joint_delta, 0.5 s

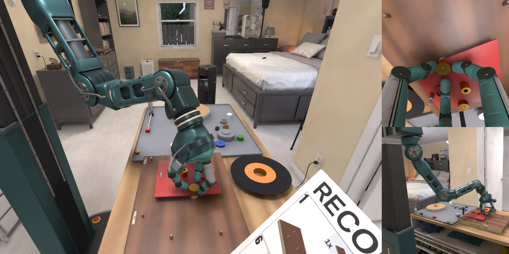R joints 35 25 83 -13 -69 -161, 480 -307 71, 1 0 -100, -59 81 0, 30, tips 0 -25 153, 19 11 152, -20 11 152. Torso joints 831. Base. Camera 445 -671 423, 7 88 -47, 100 -8 -1

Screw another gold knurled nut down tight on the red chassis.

R526505487516508475499t500503499i501501500m500499500 B500500500
